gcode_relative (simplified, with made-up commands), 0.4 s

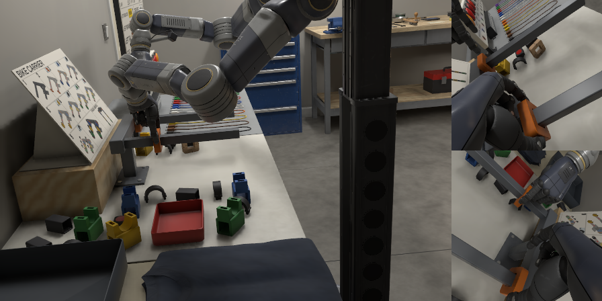R 516 -237 235, 9 -11 -99, 1 99 -11, 51, tips 15 2 125, 15 91 126, 6 44 74, -10 40 66, -21 39 59. L 473 -30 166, -11 -1 -99, 0 100 -1, 36, tips 16 -9 125, 16 -76 125, 6 -45 63, -10 -43 56, -22 -42 51. Base. Camera 306 1251 560, -2 -94 -34, -100 5 -8

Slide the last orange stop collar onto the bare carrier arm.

T1 G91 G1 X0.2 Y-0.4 Z-0.2 A0.0 B0.0 C0.0 S50.6
T2 G91 G1 X65.9 Y0.0 Z0.5 A0.0 B0.0 C0.0 S20.8
